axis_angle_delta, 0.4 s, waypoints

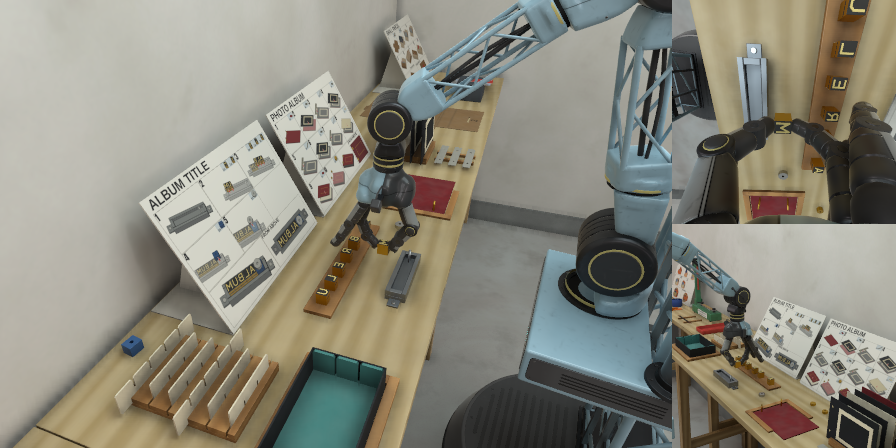R 499 120 87, 0 0 -100, 100 9 0, 19, tips 0 -24 175, 30 98 176, 0 18 179, -30 98 176. Base. Camera 209 931 681, 38 -75 -54, -90 -44 0

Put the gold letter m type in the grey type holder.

position: -5.4 5.1 -1.2; rotation: 0.54 0.84 0.04 0.4; gripper: 0.4; thumb: 0.0 0.8 -0.3; index: 0.0 0.4 -0.2; middle: 0.0 -1.4 -0.5; ring: 0.0 0.4 -0.2
base: 0.0 0.0 0.0
